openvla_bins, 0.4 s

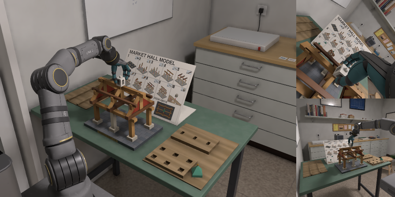R -121 -86 1304, 0 87 49, 64 -38 67, 44, tips 13 11 105, 18 68 105, 3 68 106. Base. Camera 803, 0 -88 -48

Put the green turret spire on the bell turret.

130 107 113 128 128 128 140 128 128 128 128 128 128 128 128 128 128 128 128
